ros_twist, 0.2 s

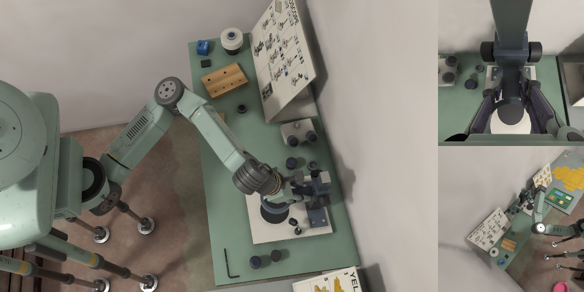R 816 -75 180, 57 1 -82, 2 -100 0, 31. Base. Camera 647 -413 1295, -4 43 -90, 99 -12 -10

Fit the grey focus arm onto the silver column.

twist: {linear: {x: -0.001, y: 0.003, z: -0.039}, angular: {x: 0.00, y: 0.00, z: 0.00}}
gripper: {position: 0.019}
cmd_vel: {linear: {x: 0.000, y: 0.000}, angular: {z: 0.00}}
